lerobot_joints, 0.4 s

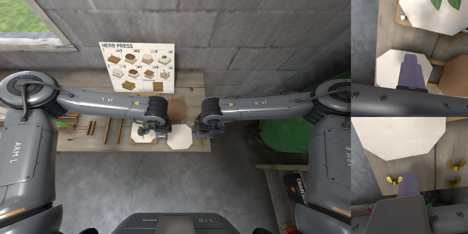R joints 94 29 -117 117 -66 -8 83, 375 -130 66, 0 0 -100, 100 4 0, 0. L joints 94 20 -110 115 -72 -5 96, 368 60 95, 0 0 -100, 100 4 0, 0. Torso joints 480. Base. Head 0 69. Camera 217 -2 728, 37 0 -93, 0 -100 0
{"right_j1.pos": 93.7, "right_j2.pos": 28.8, "right_j3.pos": -116.7, "right_j4.pos": 116.8, "right_j5.pos": -66.1, "right_j6.pos": -7.9, "right_j7.pos": 83.3, "right_grip.pos": 0, "left_j1.pos": 93.6, "left_j2.pos": 19.7, "left_j3.pos": -109.9, "left_j4.pos": 115.2, "left_j5.pos": -71.6, "left_j6.pos": -4.9, "left_j7.pos": 96.4, "left_grip.pos": 0, "t1.pos": 480.2, "forward.pos": 0.0, "left.pos": 0.0, "turn_left.pos": 0.0, "pan.pos": 0.0, "tilt.pos": 68.6}

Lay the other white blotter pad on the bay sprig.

{"right_j1.pos": 93.6, "right_j2.pos": 28.6, "right_j3.pos": -116.6, "right_j4.pos": 116.8, "right_j5.pos": -66.1, "right_j6.pos": -7.9, "right_j7.pos": 83.5, "right_grip.pos": 0, "left_j1.pos": 93.7, "left_j2.pos": 19.8, "left_j3.pos": -109.9, "left_j4.pos": 115.3, "left_j5.pos": -71.6, "left_j6.pos": -5.0, "left_j7.pos": 96.4, "left_grip.pos": 0, "t1.pos": 480.2, "forward.pos": -1.1, "left.pos": 2.9, "turn_left.pos": 0.0, "pan.pos": -0.2, "tilt.pos": 68.5}
